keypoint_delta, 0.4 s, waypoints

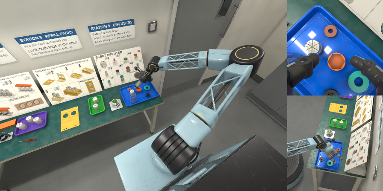R -46 741 711, -44 88 19, 43 3 90, 55, tips 0 -40 176, 30 124 158, 0 38 178, -30 123 159. Camera 845, 0 79 62, 100 0 0

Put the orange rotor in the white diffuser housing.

R509570501503502499493496503t500500500i500501499m500499500r500502498
